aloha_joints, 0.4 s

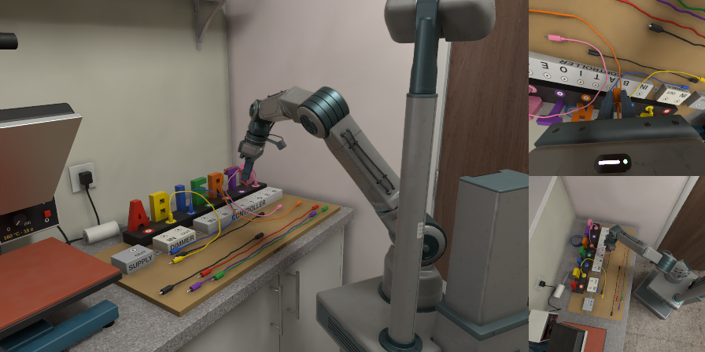R joints 114 -35 115 87 46 69 -58, 574 257 180, 17 23 -96, -79 62 1, 13. Torso joints 491. Base. Camera -652 690 568, 89 -36 -29, -38 -92 -2
[1.995, -0.609, 2.010, 1.520, 0.811, 1.207, -1.004, 0.11, 0.491, 0.000, 0.000, 0.000]

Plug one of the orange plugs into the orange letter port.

[2.374, -0.691, 2.186, 1.338, 1.134, 1.284, -1.459, 0.00, 0.490, 0.000, 0.000, 0.000]
